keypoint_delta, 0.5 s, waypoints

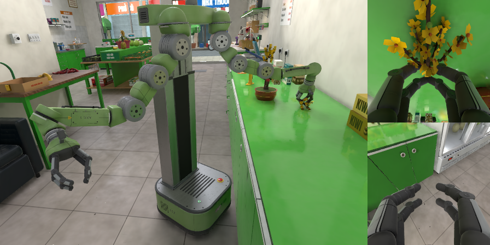R -337 396 519, 54 60 -59, -72 -4 -70, 30, tips 18 -23 147, 18 22 147, -18 23 146, -18 -23 146. L 799 491 1417, 5 94 35, -99 0 15, 5, tips 19 9 145, 18 -13 145, -18 -6 145, -18 4 145. Base. Camera 523, -2 39 92, 100 5 0

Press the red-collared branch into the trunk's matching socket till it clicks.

R500500500504500503497500497t500501499i500500500m500500500r500500500 L501459500504501499494501501t499471480i500542469m500542466r500458464 B500500500
